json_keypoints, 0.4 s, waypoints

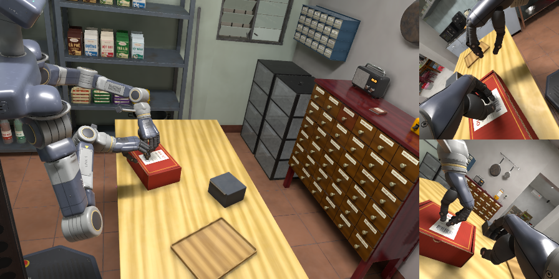R 400 -99 991, 50 -5 -87, 86 -7 50, 29, tips 15 25 125, 21 69 125, 4 69 125, -12 70 122, -28 71 109. L 465 14 940, 0 0 -100, -5 100 0, 5, tips 15 -37 124, 21 -57 126, 4 -57 125, -12 -57 121, -27 -60 109. Base. Camera 23 -1070 1727, 50 70 -51, 85 -50 15
{"right": {"points": [340.9, -93.7, 1095.0, 379.3, -97.4, 978.8, 421.5, -101.0, 1003.1], "thumb": [15.2, 24.9, 124.8], "index": [21.1, 68.8, 125.0], "middle": [4.3, 69.0, 124.9], "ring": [-12.4, 69.8, 121.5], "little": [-27.9, 71.4, 109.4]}, "left": {"points": [465.2, 14.2, 1060.3, 464.6, 26.7, 940.4, 465.9, 1.9, 940.3], "thumb": [14.8, -36.9, 124.3], "index": [21.3, -56.6, 125.6], "middle": [4.0, -57.0, 125.0], "ring": [-12.0, -57.0, 121.2], "little": [-27.2, -59.6, 109.4]}, "base": [0.0, 0.0, 0.000]}

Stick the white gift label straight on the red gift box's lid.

{"right": {"points": [340.1, -92.9, 1095.3, 378.5, -96.7, 979.1, 420.7, -100.3, 1003.4], "thumb": [15.4, 24.9, 124.8], "middle": [4.4, 68.6, 125.1], "ring": [-12.4, 69.9, 121.5], "little": [-27.9, 71.5, 109.4]}, "left": {"points": [463.1, 24.3, 1071.4, 462.4, 37.1, 951.4, 463.6, 11.9, 951.4], "index": [21.3, -57.2, 125.6], "middle": [4.0, -56.9, 125.3], "little": [-27.3, -59.5, 109.4]}, "base": [0.0, 0.3, 0.000]}
